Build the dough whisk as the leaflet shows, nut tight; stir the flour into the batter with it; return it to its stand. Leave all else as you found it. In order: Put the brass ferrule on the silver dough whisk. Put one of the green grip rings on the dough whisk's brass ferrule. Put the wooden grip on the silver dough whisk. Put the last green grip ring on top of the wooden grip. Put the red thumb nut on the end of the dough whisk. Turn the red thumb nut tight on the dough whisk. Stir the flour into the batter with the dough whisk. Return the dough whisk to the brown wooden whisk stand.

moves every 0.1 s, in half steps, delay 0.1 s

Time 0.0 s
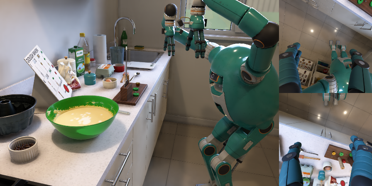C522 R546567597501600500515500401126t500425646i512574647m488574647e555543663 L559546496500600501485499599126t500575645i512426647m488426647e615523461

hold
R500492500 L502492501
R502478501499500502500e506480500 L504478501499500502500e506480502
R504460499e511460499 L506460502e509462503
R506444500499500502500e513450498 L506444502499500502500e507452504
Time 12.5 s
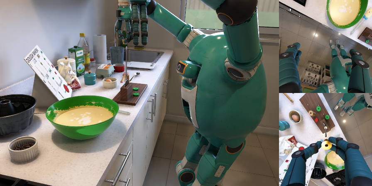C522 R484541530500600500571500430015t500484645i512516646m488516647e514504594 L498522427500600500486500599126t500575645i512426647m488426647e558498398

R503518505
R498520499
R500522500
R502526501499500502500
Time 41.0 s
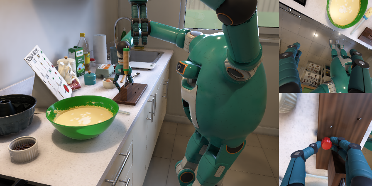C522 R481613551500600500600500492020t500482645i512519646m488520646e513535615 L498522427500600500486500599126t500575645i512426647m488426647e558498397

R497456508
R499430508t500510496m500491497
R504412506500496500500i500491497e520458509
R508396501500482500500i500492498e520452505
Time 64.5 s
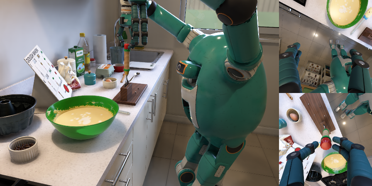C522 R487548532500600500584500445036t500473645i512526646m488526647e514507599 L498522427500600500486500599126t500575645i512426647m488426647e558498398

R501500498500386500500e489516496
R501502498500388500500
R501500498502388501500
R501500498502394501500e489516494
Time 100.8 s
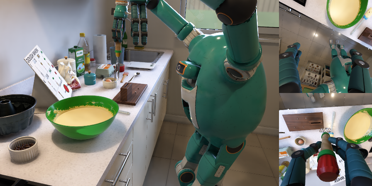C522 R479540524493600494475493404014t500484644i512515645m488516646e518496590 L497522427500600500486500599126t500575645i512426647m488426647e558498398

R523518546506500494500e508508532
R515508530504500495500e509502522
R508506515
hold
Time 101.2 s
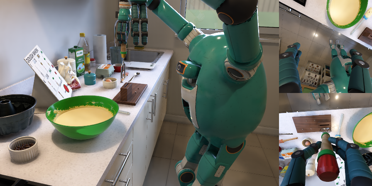C522 R483543533497600498475498403014t500484645i512515645m488516646e520497598 L497522427500600500486500599126t500575645i512426647m488426647e558498398

hold
hold
hold
hold
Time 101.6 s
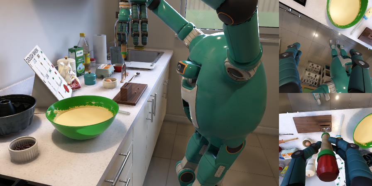C522 R483543533497600498475498403014t500484645i512515645m488516646e520498598 L497522427500600500486500599126t500575645i512426647m488426647e558498398

R497498501
hold
hold
hold
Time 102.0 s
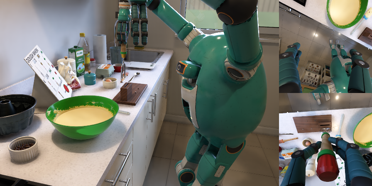C522 R483543533497600498475498403014t500484645i512515645m488516646e520498598 L497522427500600500486500599126t500575645i512426647m488426647e558498398

R503500499
R507502498
R510502497501498498500
R510502497
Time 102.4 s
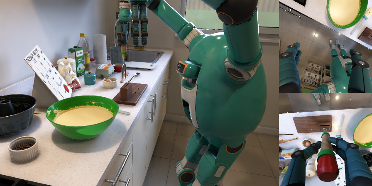C522 R484544533497600498475498403014t500484644i512515645m488516646e520498598 L497522427500600500486500599126t500575645i512426647m488426647e558498398

R510504497
R510504497502500501500
R510502497503498499500
R507504498
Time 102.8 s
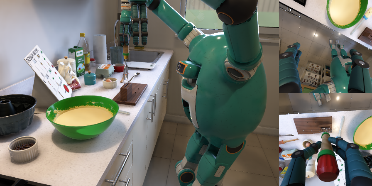C522 R486545532498600500476499403014t500484645i512515645m488516646e520498598 L497522427500600500486500599126t500575645i512426647m488426647e558498398

R503508499
R500510500
R500510500
R500510500
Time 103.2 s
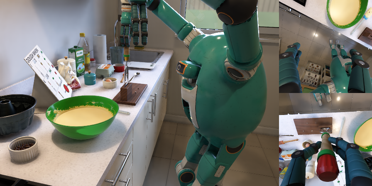C522 R487547532499600500476499403014t500484645i512515645m488516646e520498598 L497522427500600500486500599126t500575645i512426647m488426647e558498398

R500510500
R500510500
R500510500
R502506501
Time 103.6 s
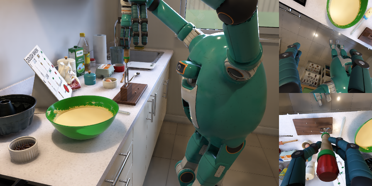C522 R486549532499600500476499403014t500484645i512515645m488516646e519499598 L497522427500600500486500599126t500575645i512426647m488426647e558498398

R502502501
hold
hold
R500516500
R500534500
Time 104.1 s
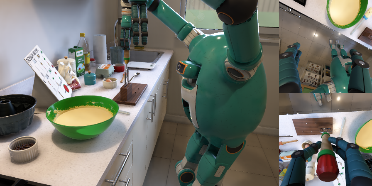C522 R487550532499600500476499403014t500484645i512515645m488516646e519499599 L498522427500600500486500599126t500575645i512426647m488426647e558498398

R498546499
R500546500e496508505
R500544500
R500536500
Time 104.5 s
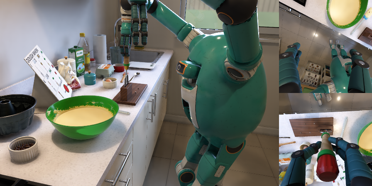C522 R487559532499600500476500403014t500484645i512515645m488516646e518502600 L497522427500600500486500599126t500575645i512426647m488426647e558498398

R500520500
hold
hold
hold
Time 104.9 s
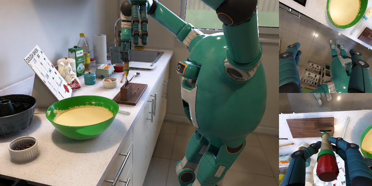C522 R487564532499600500476499403014t500484645i512515645m488516646e517504600 L498522427500600500486500599126t500575645i512426647m488426647e558498398

hold
R500502500499498502500t500512495i500489496m500488495
R500502500499494502500t500499500i500499500m500499500
Rt500499500i500501500m500501500
Rt500498500i500503500m500503500
